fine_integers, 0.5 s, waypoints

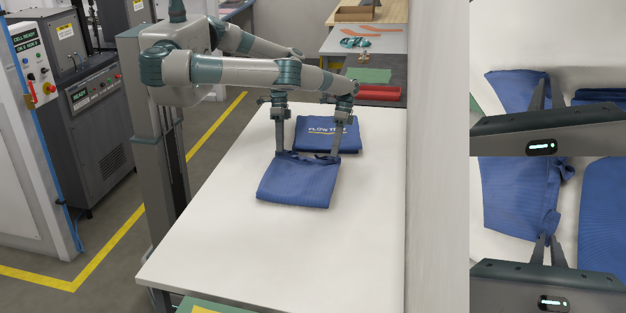R 630 48 867, -10 -42 -90, 0 91 -42, 14. L 414 47 867, 10 -43 -90, 0 90 -43, 14. Base. Camera 795 -1426 1687, -32 81 -49, 94 33 -7
62970,4784,86691,-378,-29670,6607,1443,41399,4673,86656,-323,29655,-6678,1424,0,0,0

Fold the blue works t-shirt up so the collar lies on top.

62944,5167,87428,-381,-29709,6512,3044,41452,5108,87398,-314,29700,-6501,2999,-3,2,1
